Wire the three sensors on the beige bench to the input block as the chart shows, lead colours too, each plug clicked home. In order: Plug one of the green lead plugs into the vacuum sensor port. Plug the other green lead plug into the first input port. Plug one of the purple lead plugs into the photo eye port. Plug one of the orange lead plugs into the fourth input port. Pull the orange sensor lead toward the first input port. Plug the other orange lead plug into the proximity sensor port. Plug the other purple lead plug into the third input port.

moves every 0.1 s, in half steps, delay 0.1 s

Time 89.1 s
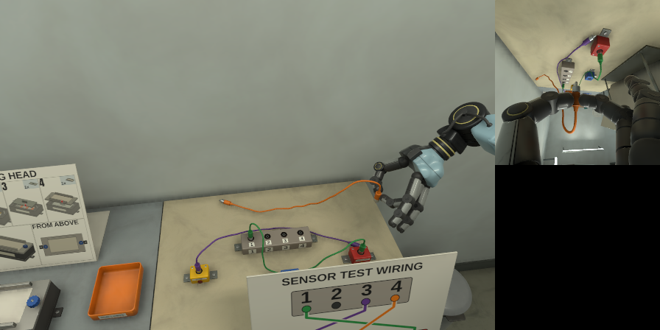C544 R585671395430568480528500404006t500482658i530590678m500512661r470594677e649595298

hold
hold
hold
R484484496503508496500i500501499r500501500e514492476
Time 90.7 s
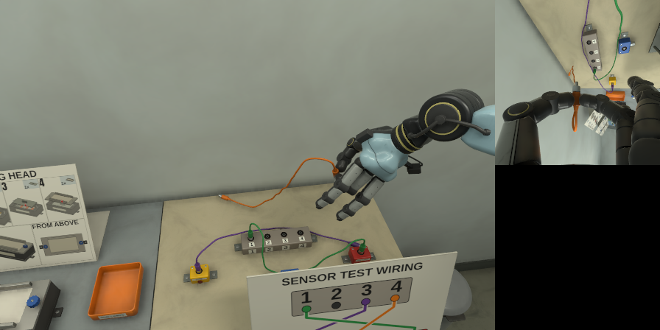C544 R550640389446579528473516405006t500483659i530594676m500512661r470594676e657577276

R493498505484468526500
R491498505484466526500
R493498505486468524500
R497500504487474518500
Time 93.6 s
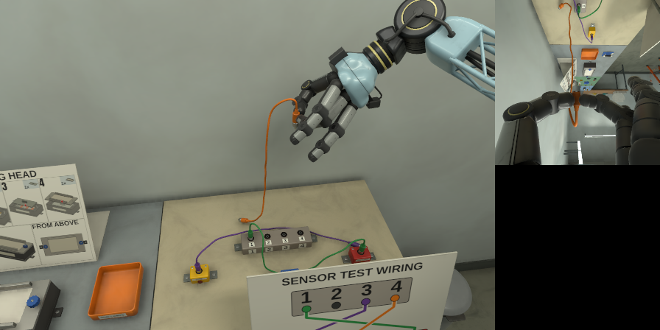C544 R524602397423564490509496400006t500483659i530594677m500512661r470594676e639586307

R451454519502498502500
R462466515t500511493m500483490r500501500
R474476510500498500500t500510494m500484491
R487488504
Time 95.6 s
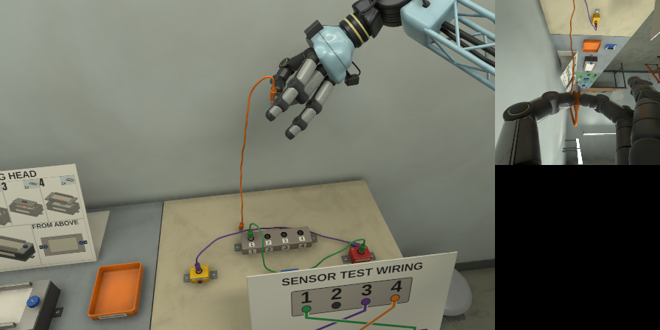C544 R514592400423563489511496401006t500483659i530594677m500512661r470595676e629580315

hold
hold
hold
hold
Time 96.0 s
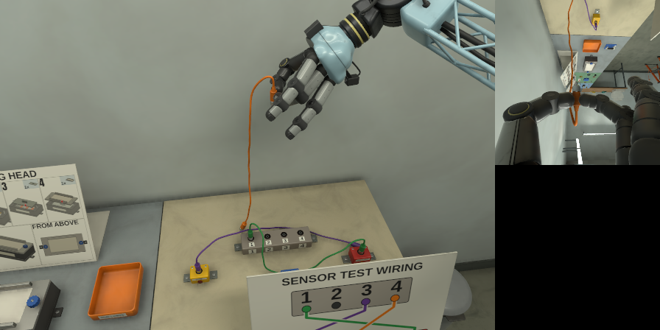C544 R514592400423563489511496401006t500483659i530594677m500512661r470595676e629580315

hold
hold
hold
hold
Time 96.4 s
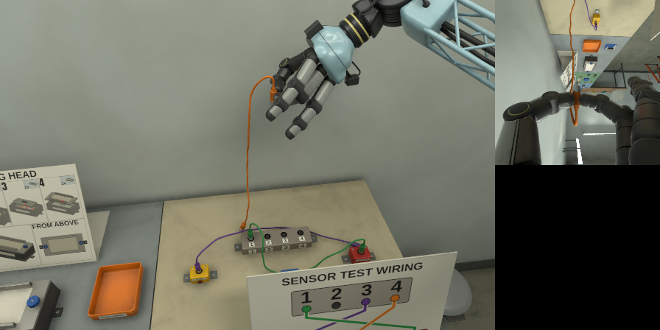C544 R514592400423563489511496401006t500483659i530594677m500512661r470595676e629580315

hold
hold
hold
hold
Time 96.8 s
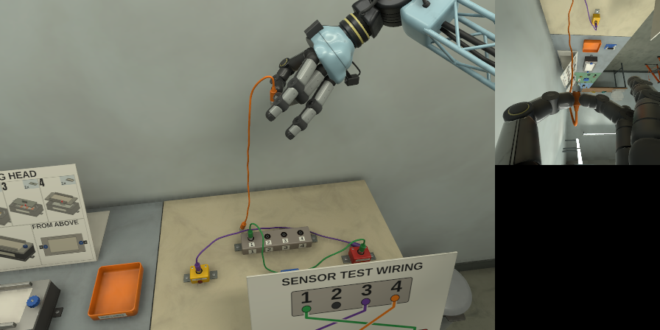C544 R514592400423563489511496401006t500483659i530594677m500512661r470595676e629580315

hold
R500504500
R506522503
R513544508
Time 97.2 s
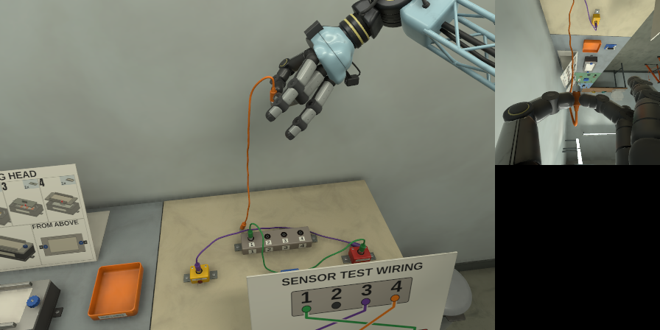C544 R514593400423563489511496401006t500483659i530594677m500512661r470595676e629580315

R521574511
R527598512
R531612511
R535618507t500512492m500481488
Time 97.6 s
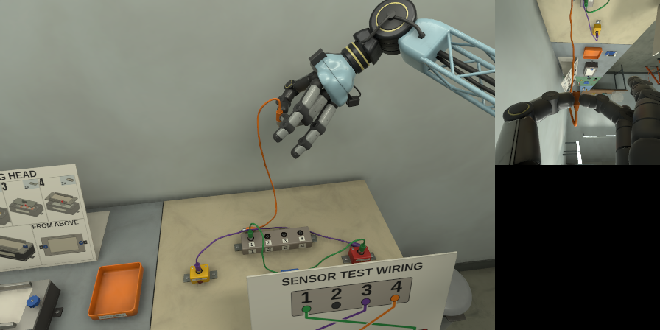C544 R519610403423563489511496401006t500483659i530594677m500512661r470595676e632588315

R534620501t500511493m500483489r500499500
R533620499t500513492m500480487
R531620492t500515490m500477484
R528620488t500516489m500474482r500501500
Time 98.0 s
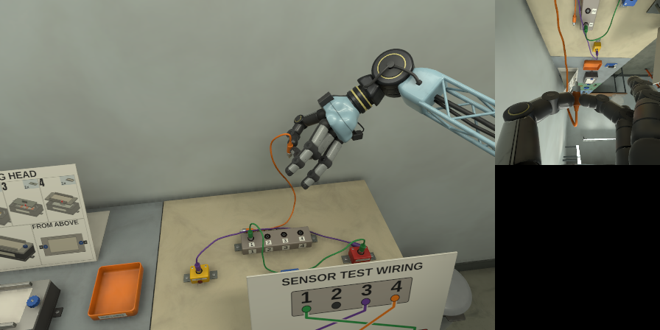C544 R526635403423563489511496401006t500483659i530594677m500512661r470594676e638602313

R527620482t500518488m500472480
R523620479t500520486m500469477
R520620475e520572475
R514620470500500500500
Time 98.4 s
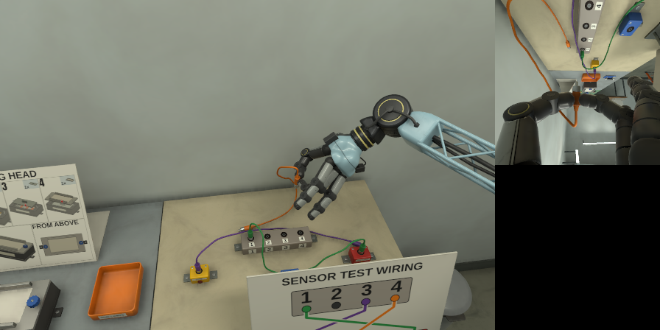C544 R531661399423563489511496401006t500483659i530594677m500512661r470595676e643616308

R508616471m500470477
R506610475
R503590482
R501564490
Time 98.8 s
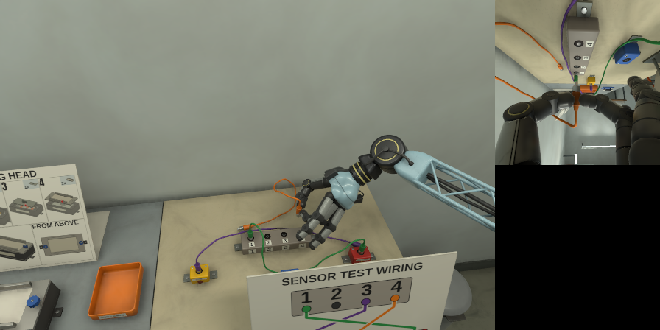C544 R533685394423563489511496401006t500483659i530594677m500512661r470595676e646631303

R501532496
Rt500517488i500498500m500474481r500498501
R500500500t500514491i500495502m500478486r500494502
Rt500511493m500484490
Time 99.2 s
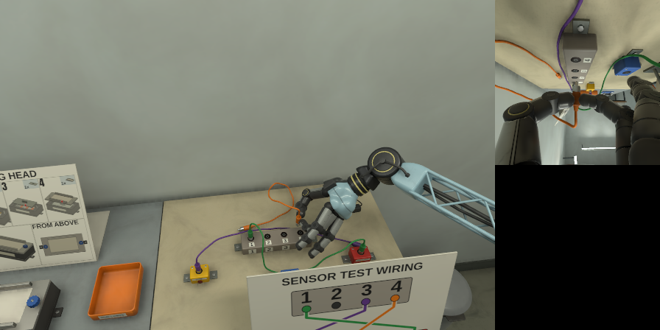C544 R533691393423563489511496401006t500483659i530593677m500512661r470594677e646635302

Rt500510493i500499501r500498501
Ri500502499r500502499
hold
hold
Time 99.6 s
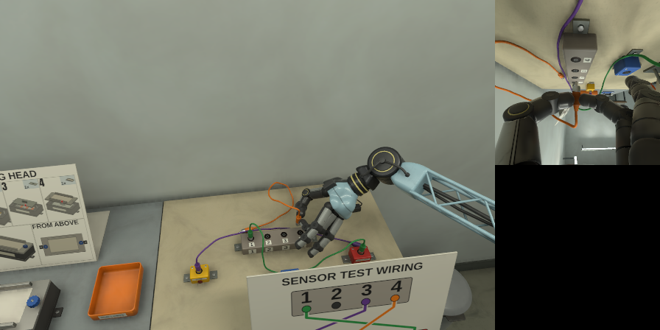C544 R533691393423563489511496401006t500483659i530592678m500512661r470591677e646635302

Ri500502499r500502499
hold
hold
hold
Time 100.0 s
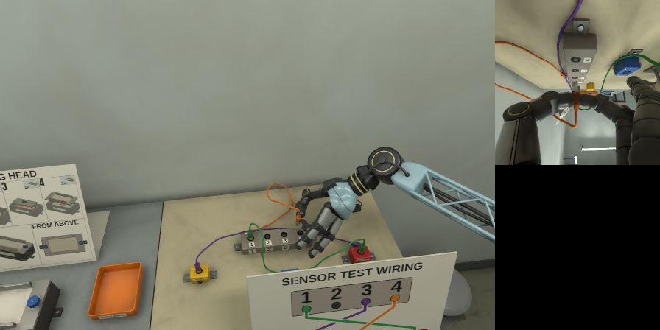C544 R533691393423563489511496401006t500483659i530593677m500512661r470593676e646635302

R506514501
R514530504500500502500
R514536504
R508530503500500502500
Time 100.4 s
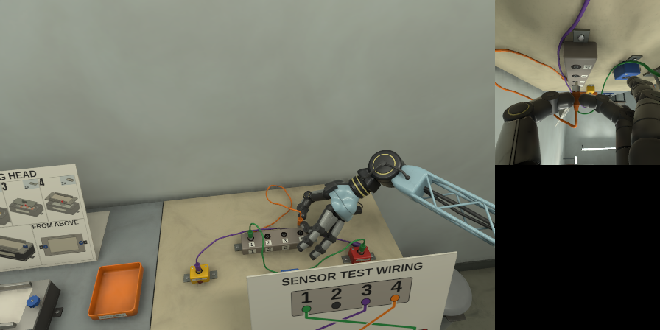C544 R535695393423562489511496401006t500483659i530594677m500512661r470593676e646637302

R504524501
R502518500
R502514500
R500514500
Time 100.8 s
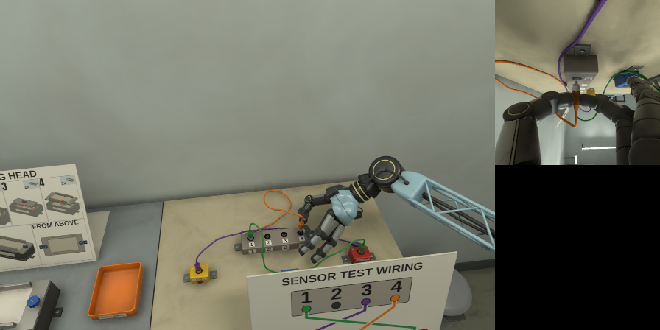C544 R536700394422562489511496401006t500483659i530594677m500512661r470593676e645640301

R498512500
R498508500
R500506500t500512492i500501500m500481488r500501500
R500508500t500514491m500478486
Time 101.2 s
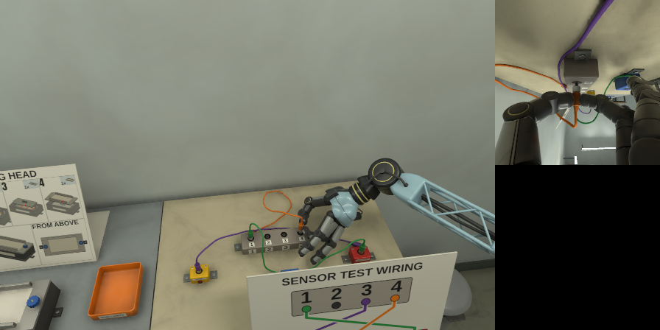C544 R535702394422562489511496401006t500483659i530594677m500512661r470593676e645641301

Rt500516490m500476484
Rt500517489m500473481
R498506500t500519487m500471478
R498508500t500520486m500470477
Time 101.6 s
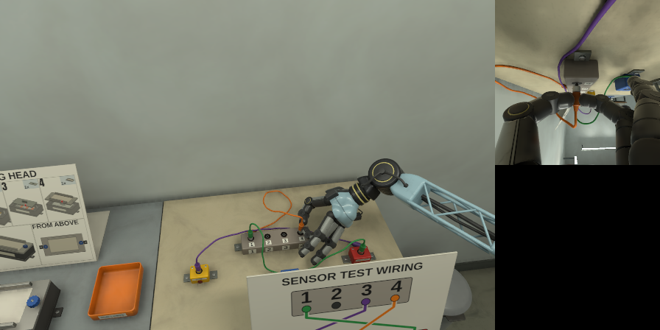C544 R536702394422562489511496401006t500483659i530595677m500512661r470594676e645642301

hold
R500508500
hold
hold
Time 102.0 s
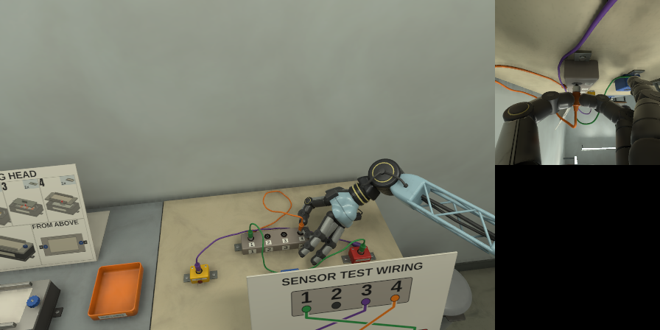C544 R536702394422562489511496401006t500483659i530595677m500512661r470594676e645642301

R498510500
hold
R500510498
hold
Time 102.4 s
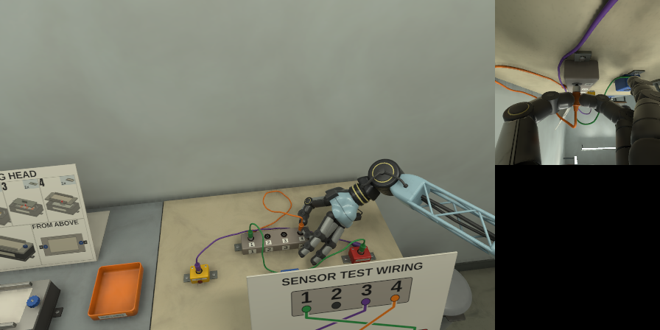C544 R536702394422562489511496401006t500483659i530595677m500512661r470594676e645642301

R500512500
hold
hold
R498514500
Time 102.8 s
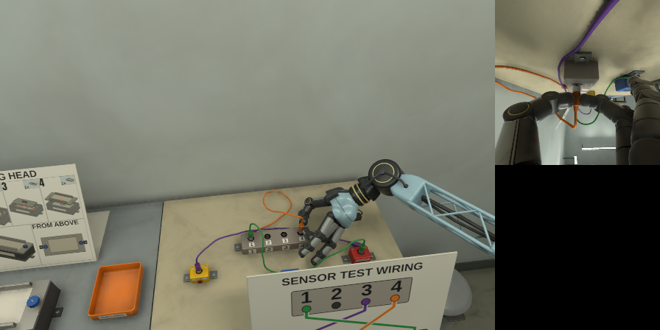C544 R536702394422562489511496401006t500483659i530595677m500512661r470594676e645642301

hold
R500514500
R500510500
R500512500
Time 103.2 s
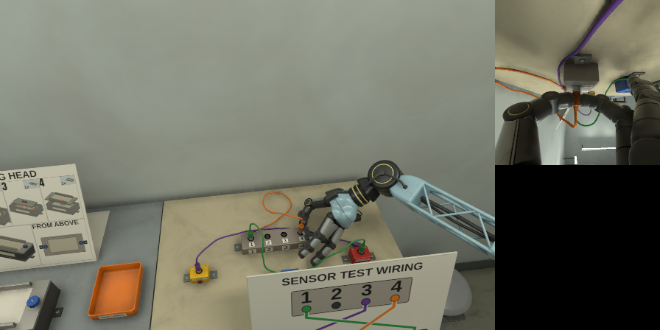C544 R536703394422562489511496401006t500483659i530595677m500512661r470594676e645642301

hold
hold
hold
R500506500t500511494m500483490
R500502500t500499500m500499500
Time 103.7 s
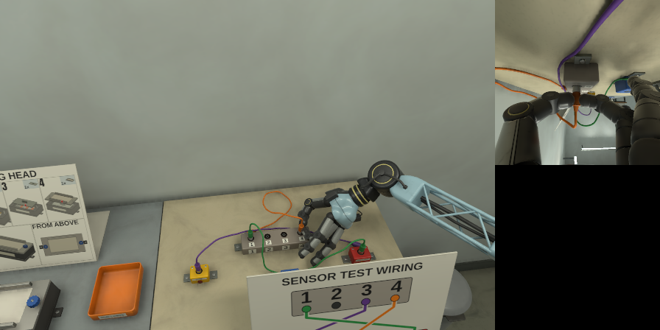C544 R536703394422562489511497401006t500483659i530595677m500512661r470594676e645642301

Rm500501500
R500502500t500499500
R500500500t500498500m500502500
Rm500502500
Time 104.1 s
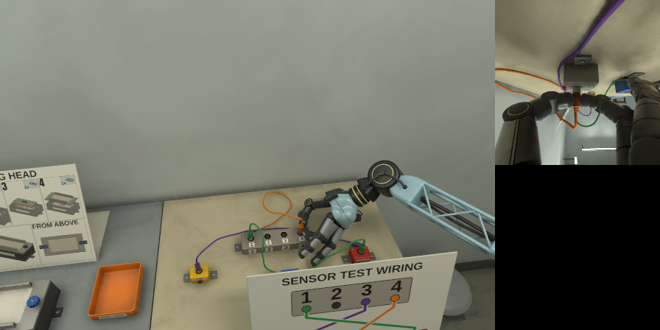C544 R536704394422562489511496401009t500481659i530595677m500514661r470594676e645642301

Rt500495500i500502499m500505500r500502499
Rt500493499i500516491m500508499r500515492
Rt500493499i500520488m500509499r500517491
Rt500496499i500520487r500517490
Rt500498500i500515489r500516489
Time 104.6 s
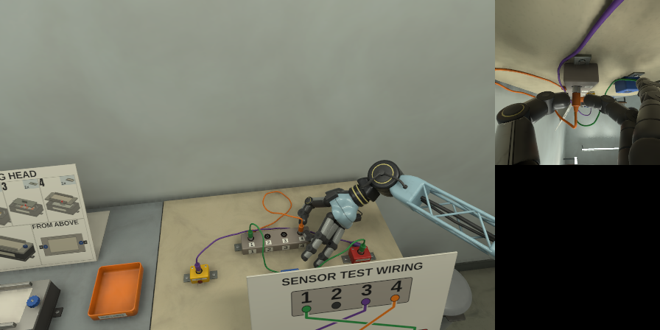C544 R536703394422562489511496401023t500475658i530609668m500521660r470608669e645642301

Ri500511492m500501500r500514490
hold
Ri500505496r500505495
hold
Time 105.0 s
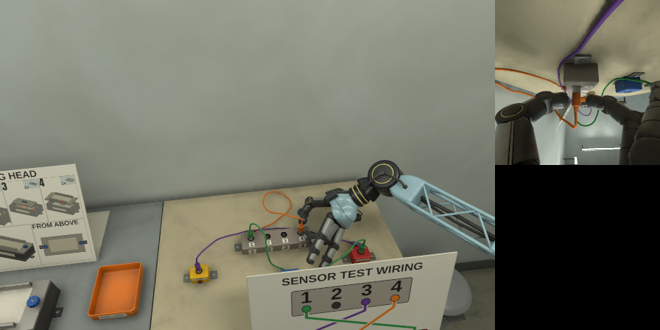C544 R536703394422562489511496401026t500474658i530623659m500523660r470623659e645642301

R502498500502498498500r500503497
R506490501507490493500i500501499
R509478505514482486500
R511464510520472477500
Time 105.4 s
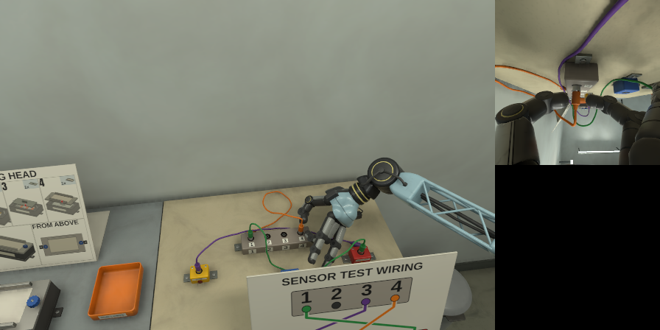C544 R537702394425565488516499401026t500474658i530624657m500523660r470621660e645641302

R514446516522466471500r500505496
R514420530527460468500
R510406540529458464500r500503497
R504408543530456462500
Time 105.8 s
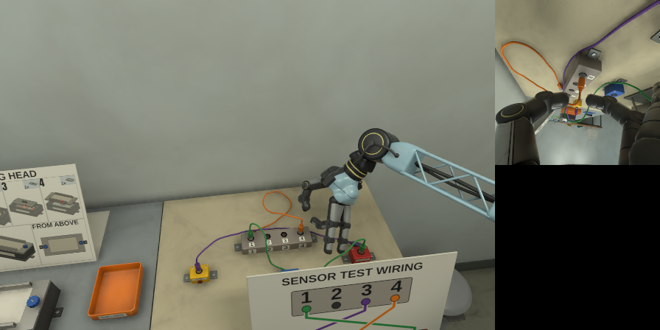C544 R540689398443581484541511410026t500474658i530624657m500523660r470625657e641624310

R500424540529456464500
R495448538529456464500
R486478540529456464500t500503500m500497500e439438546
R472516551530456462500t500503499i500499501m500495498r500499501
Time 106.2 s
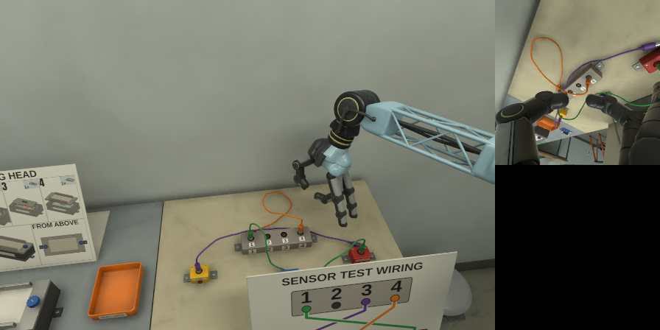C544 R540676407471595490570514430026t500474658i530624657m500523660r470625657e630602320

R463554557529456464500t500501500i500501500m500499500r500500501
R460582553529456464500m500498500
R463594543531458466500t500505498i500496504m500492497r500496504
R471594530529460468500t500501500i500499501m500500501r500499500e451512531
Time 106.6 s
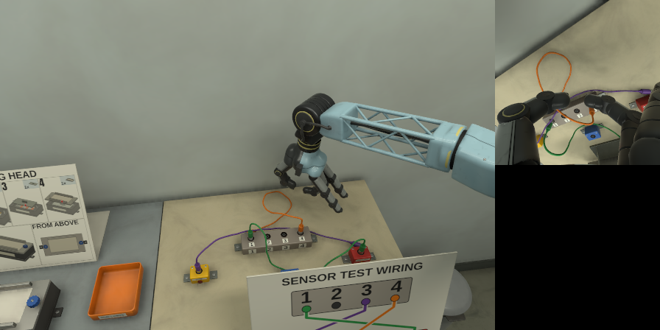C544 R534688418497600504591505459021t500476658i530625657m500520660r470625657e615597331

R481584518526464473500t500501500i500501499m500501501
R489566506521472479500
R494544501516480486500
R496522499509490493500m500501500
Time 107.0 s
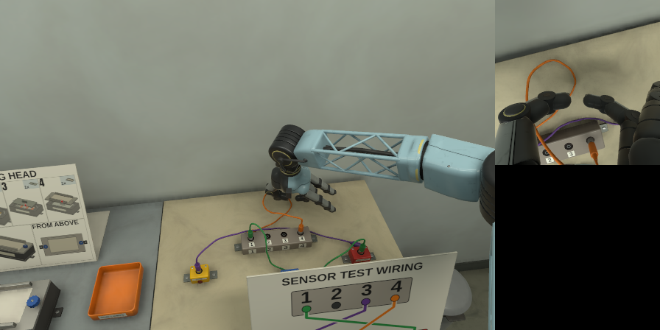C544 R530703422511597521598493482019t500478657i530623658m500520660r470624657e607599336

Rr500501500
hold
hold
R502514502
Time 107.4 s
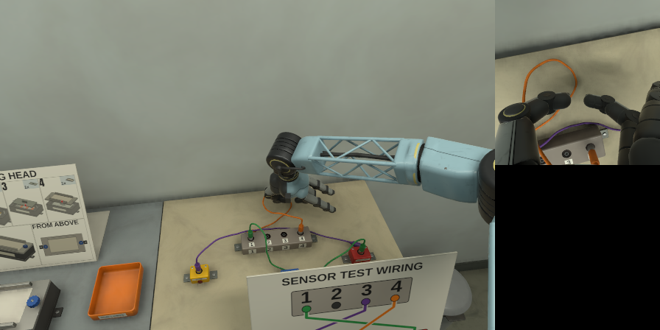C544 R530705422512596524598491484019t500477658i530623658m500520660r470626656e606599336

R501530506
R501542506
R499542504
R500536500
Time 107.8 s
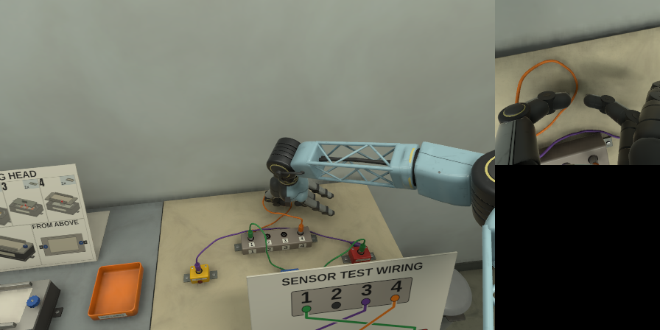C544 R530711423512596524598491484019t500477658i530623658m500520660r470625657e605602337

R500526500e500522502
R500512500
hold
hold
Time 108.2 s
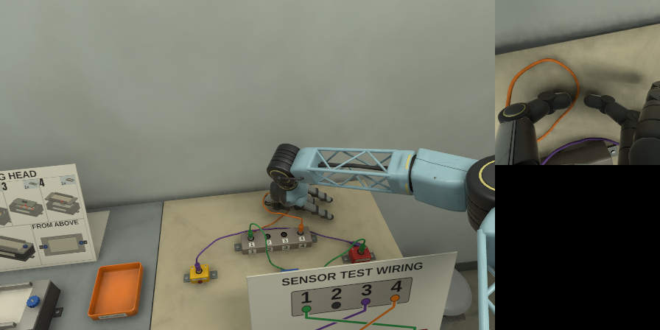C544 R530715423512596524598492484019t500478657i530623658m500520660r470625657e605606338

Rt500503501m500496500
Rt500504501m500495500
Rm500495500
Rt500504501m500495500
Rm500495500
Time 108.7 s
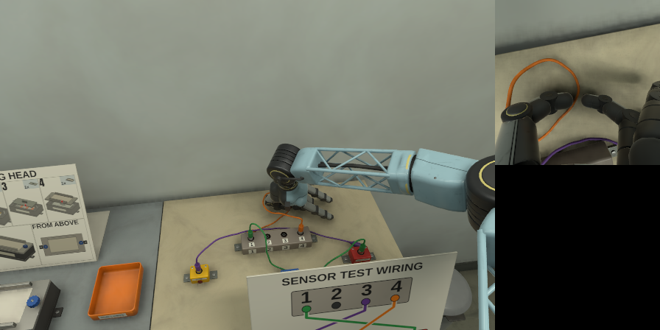C544 R530715423512596524598492484011t500481657i530623658m500516660r470625657e605606338

Rt500503501m500495500
R502504500t500503501m500495500
Rt500504501m500495500
Rt500504500m500496500
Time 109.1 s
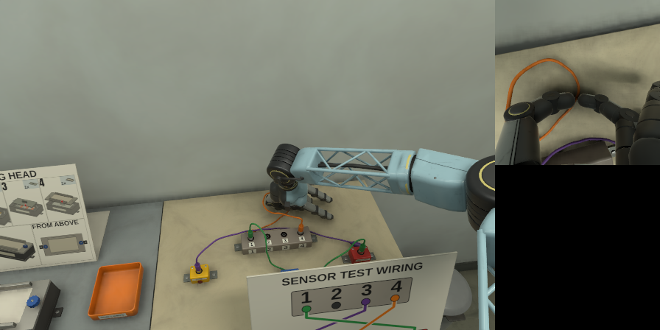C544 R530715424512596524598492484002t500484658i530623658m500510660r470625657e605606338

Rt500504500
Rt500504500m500495499
hold
Rt500504500
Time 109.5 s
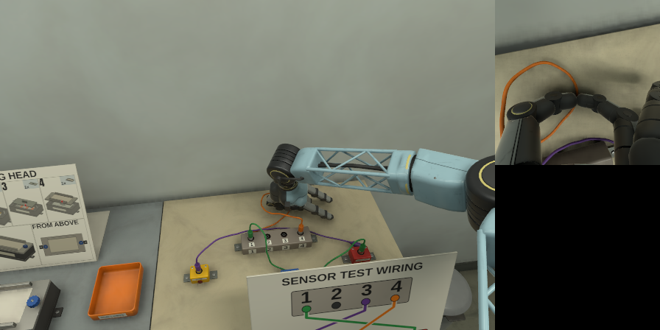C544 R530715424512596524598492484000t500488658i530623658m500507661r470625657e605606338

Rt500503498i500501499m500494496r500499501
Rt500510494i500498502m500483489r500496503
Rt500516489i500494505m500473480r500493506
Rt500518488i500491507m500471477r500492507
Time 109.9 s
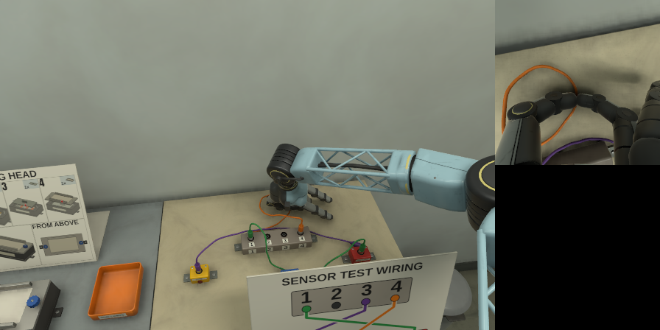C544 R530715424512596524598492484000t500488658i530622660m500507661r470622659e605606338

Ri500491507m500471477r500492506
Rt500518487i500493505m500471477r500492506
Ri500497502r500492506
R500502500r500492505
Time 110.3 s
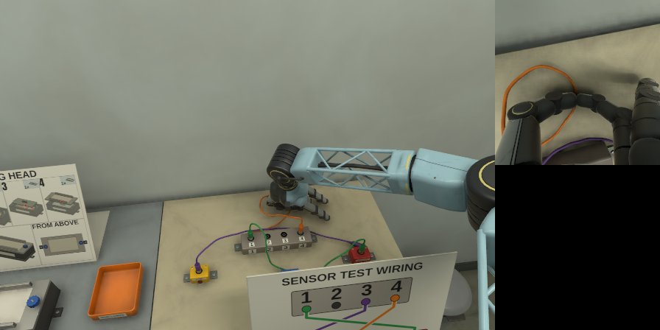C544 R530715423512596524598492484000t500488658i530608670m500506661r470615665e605606338

R500488500498506500500i500501499r500492505
R500470500498514500500
R498448500496518501500t500519487r500492505
R496432499494520501500r500492505
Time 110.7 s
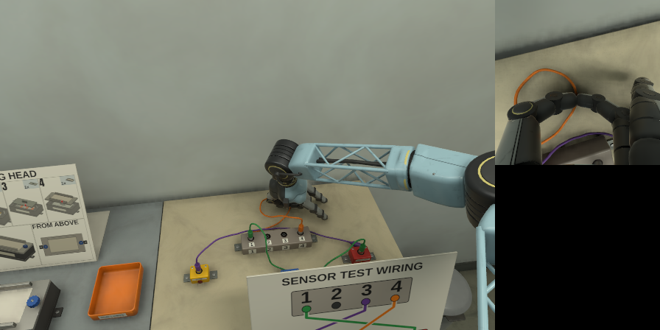C544 R530711423514596522597491478000t500488658i530604673m500506661r470607670e604604338

R496424501494520501500i500504497r500492504
R492424499496518499500m500470476e490466501
R490426497496516499500r500497501
R486426496496516499500r500496502
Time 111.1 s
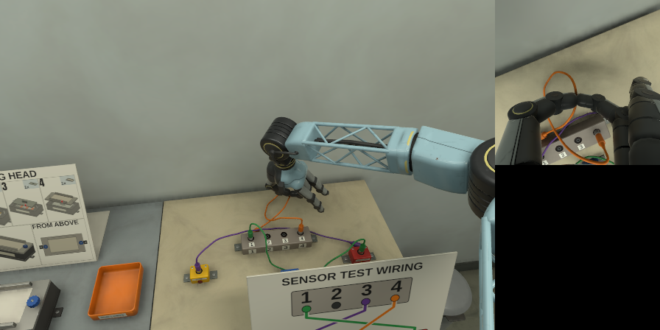C544 R529696423516597517593491466000t500488658i530602674m500506661r470599674e602597338

R484428498496516501500r500496502
R482428497496514499500
R482436495496512499500
R482444495496510499500
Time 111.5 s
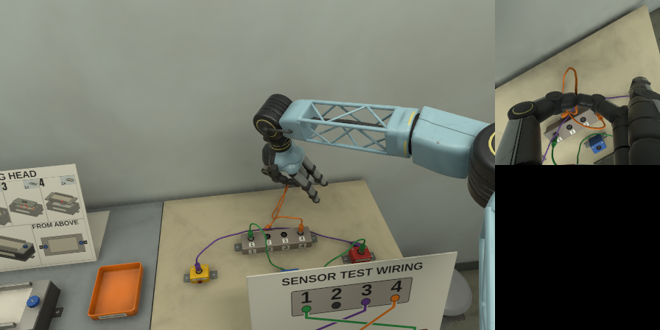C544 R526681422517598513589490456000t500488658i530602674m500506661r470595676e599589338

R486460496t500519486
R492472497498504500500t500518488m500472479r500499500
R496488497t500515490i500505497m500476483r500497501
Rt500512492i500503498m500481487r500495502
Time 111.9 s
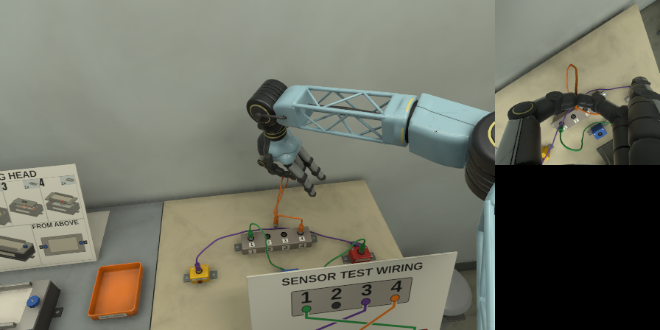C544 R523673421517598511587490452000t500488658i530602674m500506661r470595676e596584338

R500500500t500510494i500504497m500484490r500497501
Ri500504497m500483489r500499500
Ri500506496r500502499
Rr500503499
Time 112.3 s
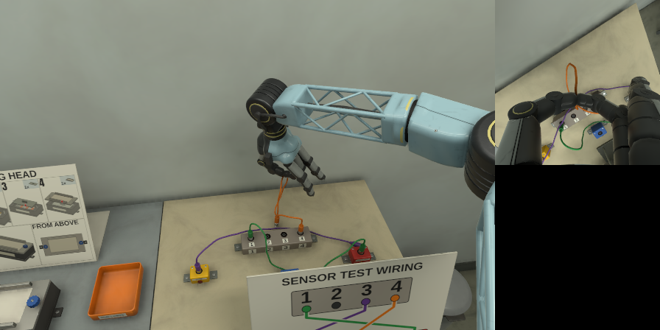C544 R523673421518598510587489452000t500488659i530600675m500506662r470591678e595584338

hold
hold
Rr500501500
hold
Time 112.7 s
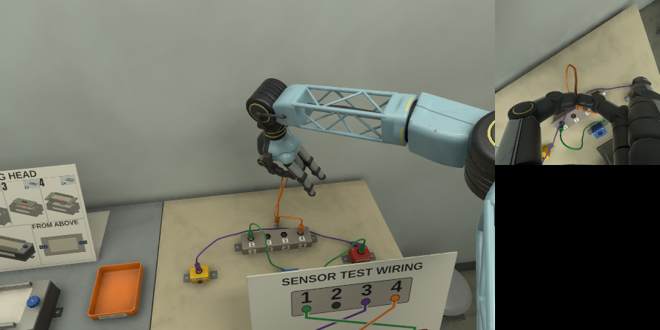C544 R523673421518598510587489452000t500488659i530602674m500506662r470594677e595584338

R500498500
R505484505505498497500e503494496
R510466512511498495500
R514442514515496492500
